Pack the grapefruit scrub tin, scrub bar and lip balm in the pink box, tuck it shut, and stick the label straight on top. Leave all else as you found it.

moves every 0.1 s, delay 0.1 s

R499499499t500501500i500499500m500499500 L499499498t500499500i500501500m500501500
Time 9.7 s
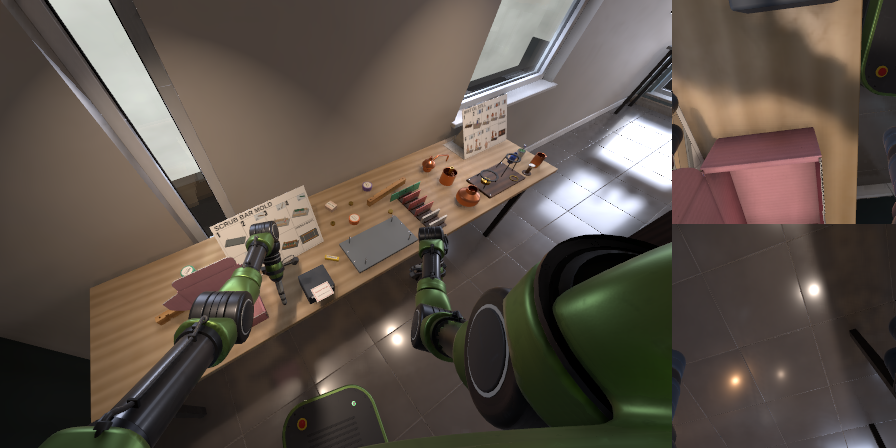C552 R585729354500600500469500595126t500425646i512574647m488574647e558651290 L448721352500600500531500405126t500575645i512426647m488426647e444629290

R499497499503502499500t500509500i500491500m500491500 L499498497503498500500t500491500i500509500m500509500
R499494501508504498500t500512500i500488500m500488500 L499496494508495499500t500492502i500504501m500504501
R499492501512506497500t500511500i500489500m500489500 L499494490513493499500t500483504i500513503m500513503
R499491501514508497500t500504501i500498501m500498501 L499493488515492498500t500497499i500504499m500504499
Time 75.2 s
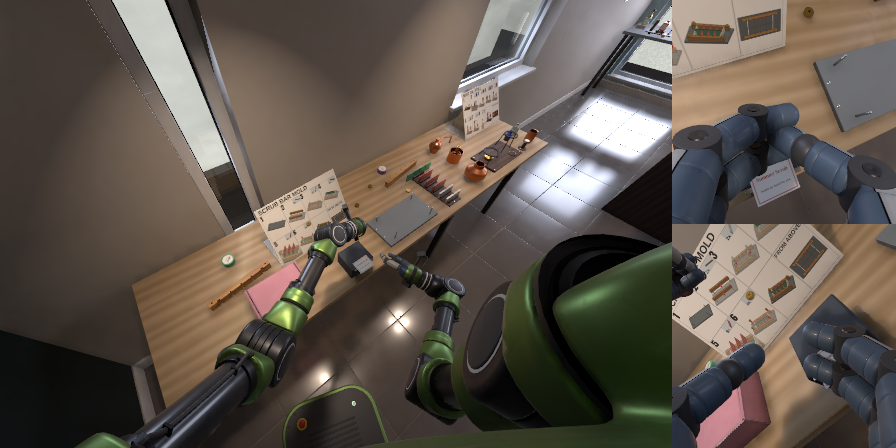C552 R547703369444537574572566521024t500479645i512520647m488520647e552657263 L516690395505577564596478518000t500498641i512500643m488502643e465638276

R499514499e501516501 L499514499e501514502
R500522499e501523501 L500522499e501522501
R500528500e502525503 L500528499e501524502
R500529499e502525503 L500529499e501524502
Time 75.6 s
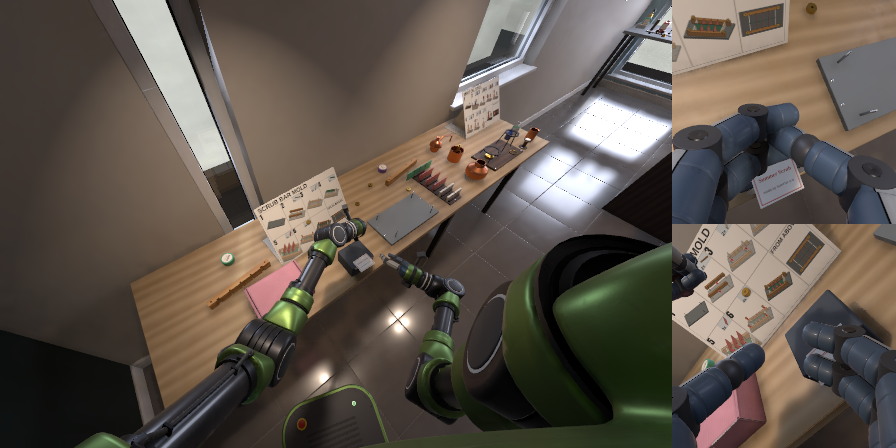C552 R548704369444537574572565521024t500479645i512520647m488520647e553657264 L516691395505577564596479518000t500498641i512500643m488502643e465638277

R499529499e502525503 L499528498e501524502
R499525498e501525501 L499524498e500524501
R499523499e500525501 L499523498e500524501
R499522499e500525500 L499523499e500524501
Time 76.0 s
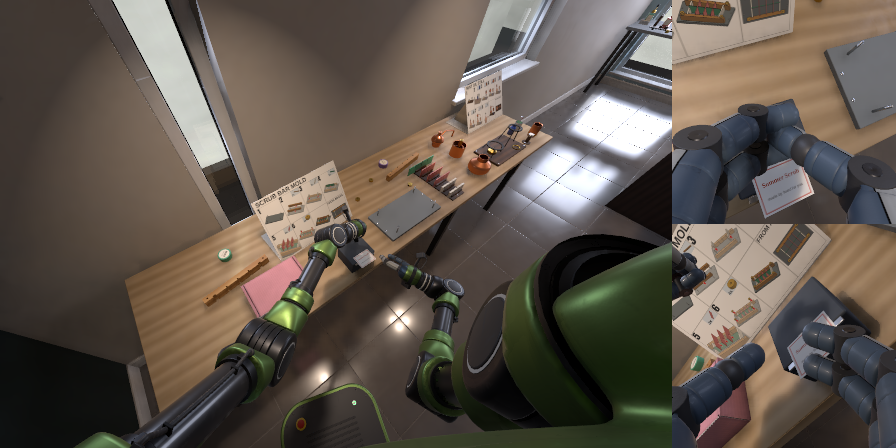C552 R548705369444537574572566521024t500479645i512520647m488520647e553657264 L516692395505577564596478518000t500498641i512500643m488502643e465638276

R499525499e501525501 L499525499e500524502
R499525499e500525501 L499524499e500524501
R500524499e501525501 L499524499e500524501
R500523499e500525501 L500523498e500524501
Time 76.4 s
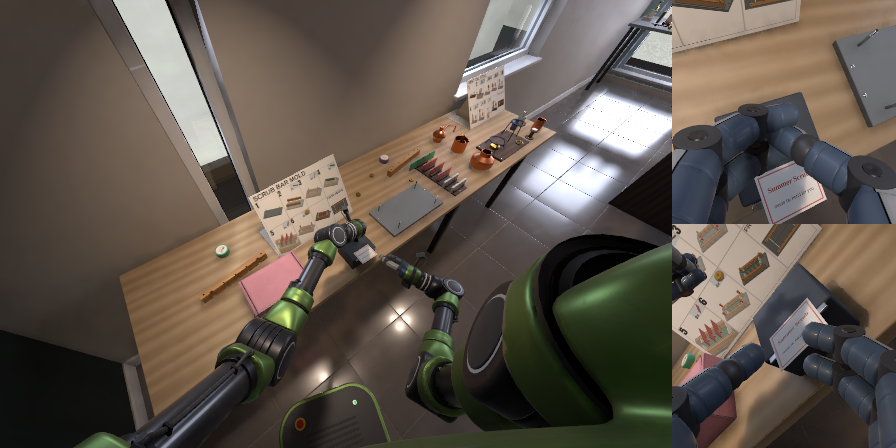C552 R547705369444537574572566521024t500479645i512520647m488520647e553657265 L516692395505577564596478518000t500498641i512500643m488502643e465638277

R500523498e500525500 L500523498e500524501
R499521498e500525500 L500521498e500525501
R499516499e499525498 L499516499e500524500
R499509499e499517498 L499509499e500516500
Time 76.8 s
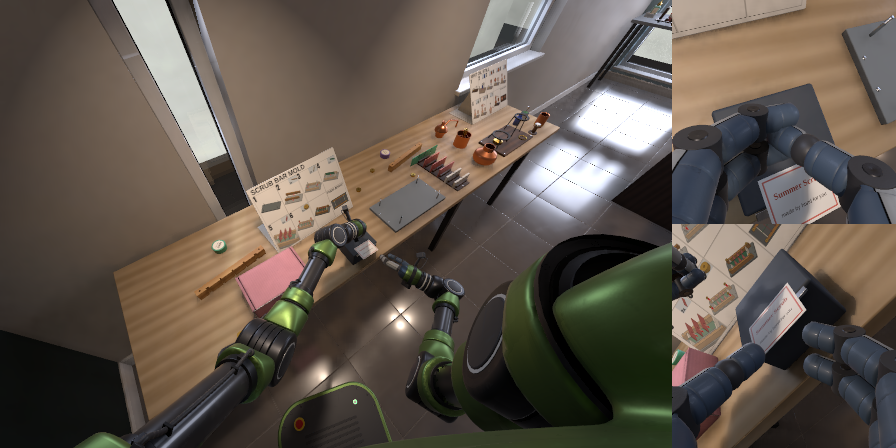C552 R548705369444537574573565521024t500479645i512520647m488520647e553657264 L516692395505577564596478518000t500498641i512500643m488502643e465638277

hold
hold
hold
hold
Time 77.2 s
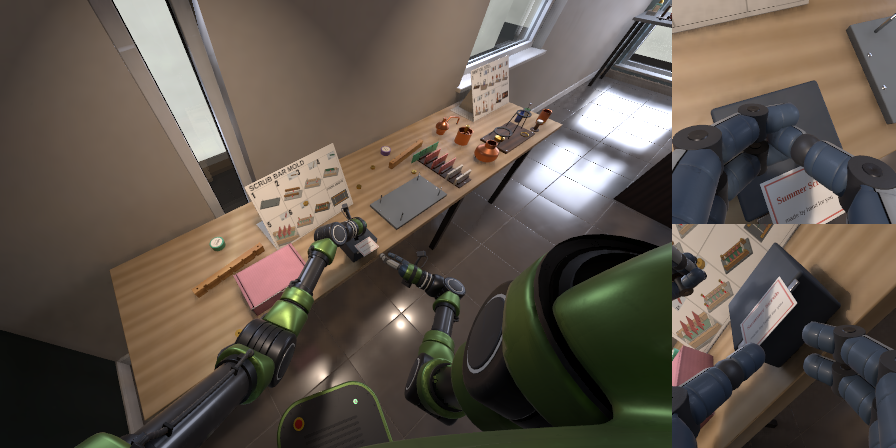C552 R547703369444537574573565521024t500479645i512520647m488520647e553657264 L516690395505577564596478518000t500498641i512500643m488502643e465638276

R499500512 L503511500
R497501525500501500500 L506521501
R493503530 L506520501
R487506526 L503510501
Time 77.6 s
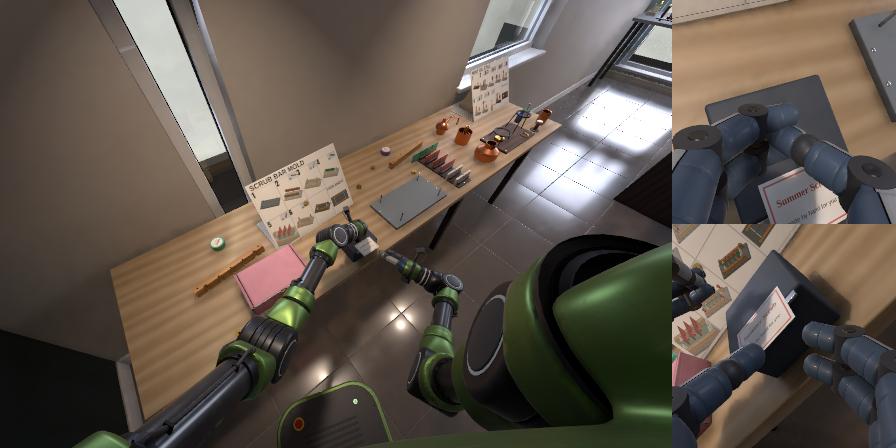C552 R547704375445537575573566521024t500479645i512520647m488520647e554657267 L518695396505577564596478518000t500498641i512500643m488502643e466637278

R485507520
R484507516
R487506513
R489505510
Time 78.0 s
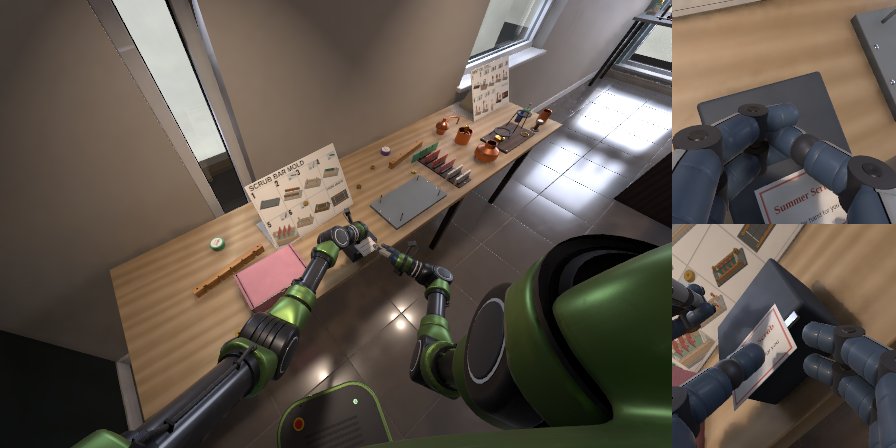C552 R542706382445537575573566521024t500479645i512520647m488520647e556656273 L518696396505577564596478518000t500498641i512500643m488502643e467636279

R494502506
hold
hold
hold
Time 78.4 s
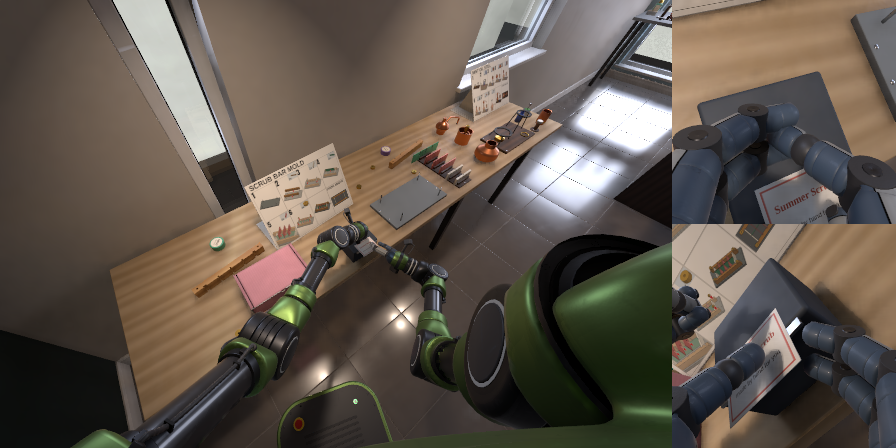C552 R540707385445537575573566521024t500479645i512520647m488520647e556655276 L518696396505577564596478518000t500498641i512500643m488502643e467636279

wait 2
L500499498500501500500
hold
L500498498
hold
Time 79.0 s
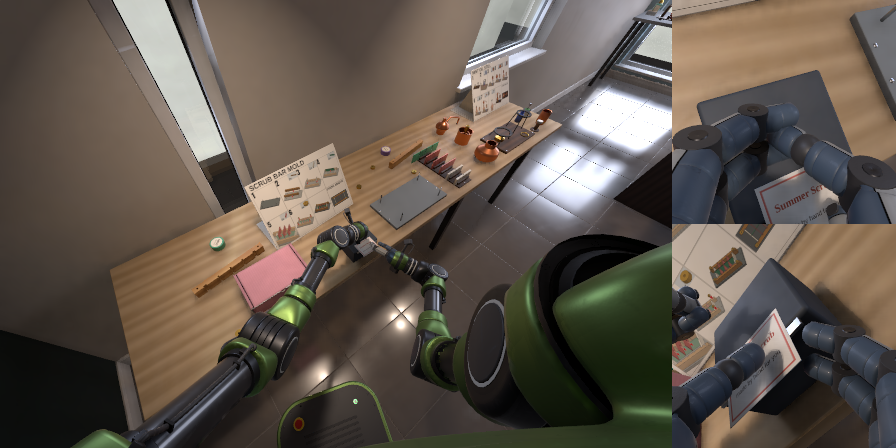C552 R540707385445537575573566521024t500479645i512520647m488520647e556655276 L518696396506577564596479518000t500498641i512500643m488502643e467636279

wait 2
R499498498t500505500i500495500m500495500 L499509499t500482487i500515491m500516490
R499498498500501500500 L500518499t500484490i500514493m500514492
Rt500505500i500495500m500495500 L499521499t500485491i500512494m500513493
R499500499t500505500i500495500m500495500 L499517499t500486492m500512494
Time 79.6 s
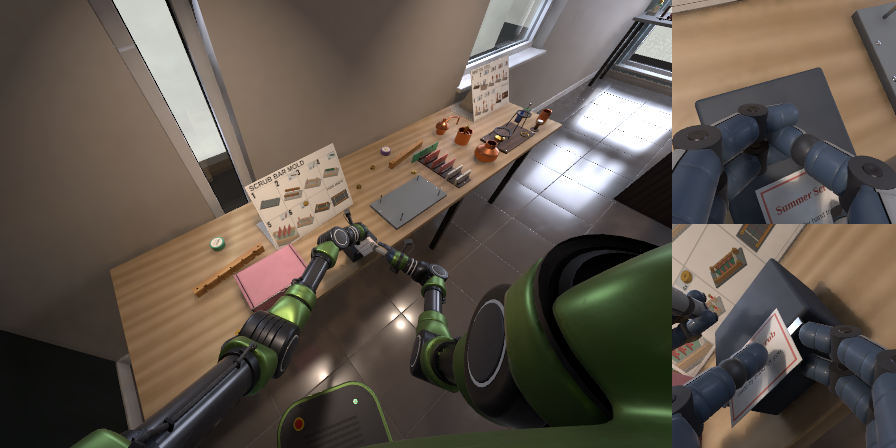C552 R540707385445537575573566520017t500482645i512517647m488517647e556655276 L518699396506577564596478518000t500498641i512500643m488502644e467635280

Rt500505500i500495500m500495500 L499512498t500487492i500512494
Rt500505500i500495500m500495500 L499508498i500511494m500512494
Rt500505500i500495500m500494500 Lt500488493m500511494
Rt500505500i500495500m500494500
